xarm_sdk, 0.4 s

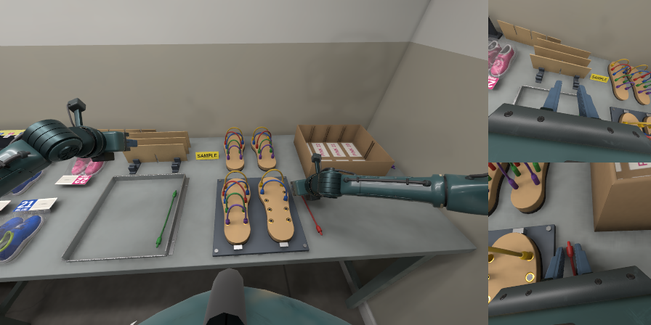R 563 -237 16, 64 8 -76, 13 -99 1, 21. L 590 306 217, 80 -7 -60, -5 -100 5, 31. Base. Camera 112 -6 541, 75 -5 -66, -7 -100 0
right.set_servo_cartesian([563.4, -236.6, 15.7, 179.5, -40.3, 7.8])
right.set_gripper_position(162)
left.set_servo_cartesian([589.6, 306.4, 217.1, 175.1, -53.0, 1.1])
left.set_gripper_position(236)
base.move(0.0, 0.0, 0.0)

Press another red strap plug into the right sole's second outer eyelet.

right.set_servo_cartesian([563.4, -236.7, 11.7, 179.5, -40.4, 7.8])
right.set_gripper_position(0)
left.set_servo_cartesian([590.6, 306.3, 216.1, 175.1, -52.9, 1.1])
base.move(0.1, 0.0, 0.0)
